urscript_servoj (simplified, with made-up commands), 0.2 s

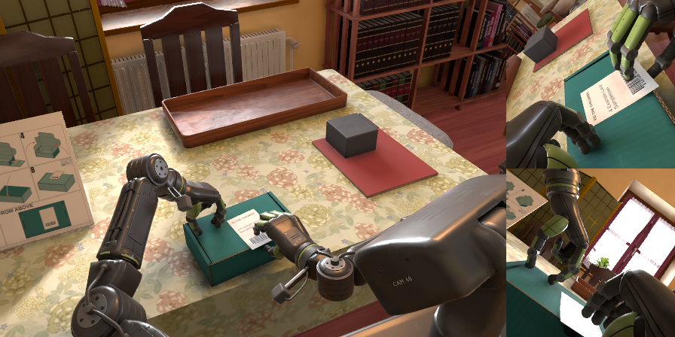R joints 73 19 -93 120 -10 -88 89, 502 47 831, 69 16 -71, 69 15 71, 26, tips 15 26 124, 21 68 125, 4 67 125, -12 68 122, -28 70 109. L joints 81 33 -63 66 99 -79 -43, 589 152 837, 0 0 -100, -30 96 0, 30, tips 15 -24 124, 24 -69 125, 6 -69 125, -10 -40 66, -21 -39 59. Torso joints 228. Base. Camera -175 294 1544, 77 -26 -58, -35 -93 -5
right: servoj([1.2768, 0.3385, -1.6145, 2.0899, -0.1736, -1.5378, 1.5533])
right: rq_move(186)
right: set_thumb([0.015, 0.026, 0.124])
right: set_index([0.021, 0.068, 0.125])
right: set_middle([0.004, 0.067, 0.125])
right: set_ring([-0.012, 0.068, 0.122])
right: set_little([-0.028, 0.070, 0.109])
left: servoj([1.4188, 0.5693, -1.0975, 1.1452, 1.7240, -1.3865, -0.7418])
left: rq_move(174)
left: set_thumb([0.015, -0.024, 0.124])
left: set_index([0.024, -0.069, 0.125])
left: set_middle([0.006, -0.069, 0.125])
left: set_ring([-0.010, -0.040, 0.066])
left: set_little([-0.021, -0.039, 0.059])
set_torso([0.228])
set_base([0.000, 0.000, 0.0000])

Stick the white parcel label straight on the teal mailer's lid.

right: servoj([1.2857, 0.3384, -1.6009, 2.0879, -0.1577, -1.5351, 1.5440])
right: set_middle([0.004, 0.068, 0.125])
right: set_little([-0.027, 0.070, 0.109])
left: servoj([1.4083, 0.5734, -1.1003, 1.1498, 1.7199, -1.3828, -0.7412])
left: rq_move(173)
left: set_index([0.024, -0.070, 0.125])
left: set_middle([0.006, -0.069, 0.126])
left: set_little([-0.021, -0.040, 0.059])
set_base([0.000, 0.000, 0.0001])
